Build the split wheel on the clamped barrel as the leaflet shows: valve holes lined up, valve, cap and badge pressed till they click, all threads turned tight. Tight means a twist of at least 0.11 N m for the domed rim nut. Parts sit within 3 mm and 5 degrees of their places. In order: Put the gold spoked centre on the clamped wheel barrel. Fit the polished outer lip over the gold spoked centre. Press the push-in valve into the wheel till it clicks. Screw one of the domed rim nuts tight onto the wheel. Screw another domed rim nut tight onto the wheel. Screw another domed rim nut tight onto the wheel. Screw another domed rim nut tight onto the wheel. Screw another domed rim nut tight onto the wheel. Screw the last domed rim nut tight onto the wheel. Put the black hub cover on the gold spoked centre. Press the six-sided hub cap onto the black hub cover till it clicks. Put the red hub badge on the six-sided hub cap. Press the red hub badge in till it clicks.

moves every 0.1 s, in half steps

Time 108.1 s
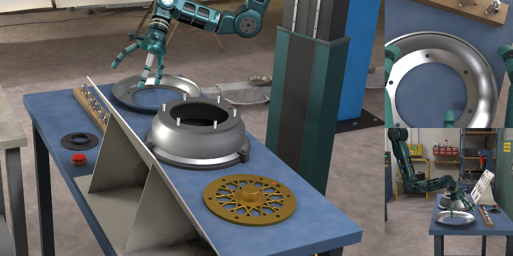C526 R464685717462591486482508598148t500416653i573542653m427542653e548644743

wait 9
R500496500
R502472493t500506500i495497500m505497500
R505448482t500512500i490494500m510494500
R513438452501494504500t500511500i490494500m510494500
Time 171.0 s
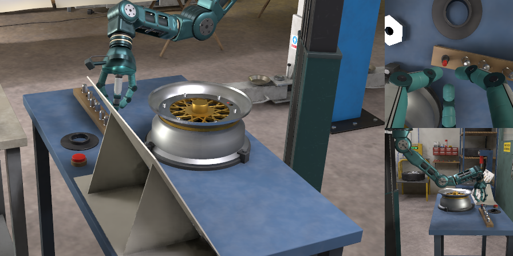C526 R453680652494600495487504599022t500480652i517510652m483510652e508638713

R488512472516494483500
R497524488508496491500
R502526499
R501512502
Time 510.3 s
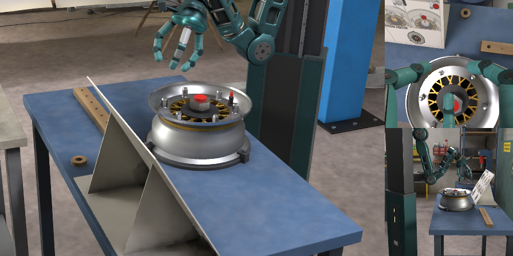C526 R492639629466591474493525597061t500462653i534519652m466519652e548642677

hold
hold
hold
hold
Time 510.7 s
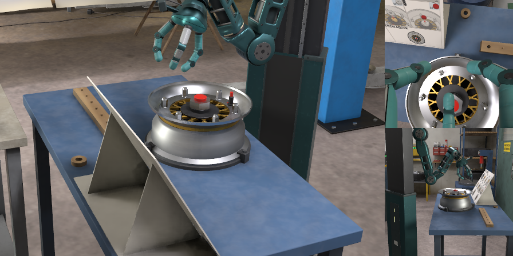C526 R492639629466591474493525597061t500462653i534519652m466519652e548642677

done
